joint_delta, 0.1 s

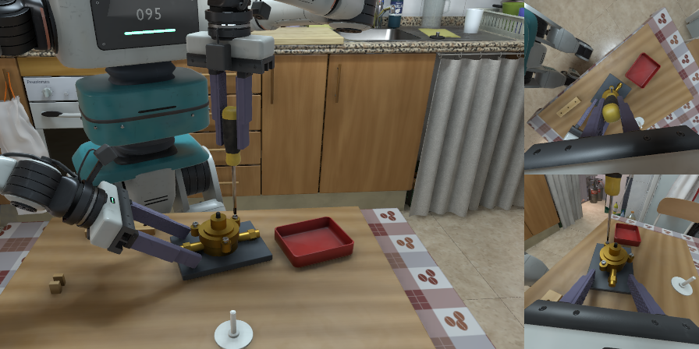R joints 70 56 -100 111 -67 25 -54, 415 -53 43, 13 79 -60, 99 -16 0, 76. L joints 95 20 -78 101 97 -103 -153, 407 44 218, 1 0 -100, 82 57 0, 28. Torso joints 312. Base. Camera 1007 -244 484, -77 45 -45, 50 87 0

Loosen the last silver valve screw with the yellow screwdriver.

R502495489495486501510500 L494501495501493506463472 B500500500
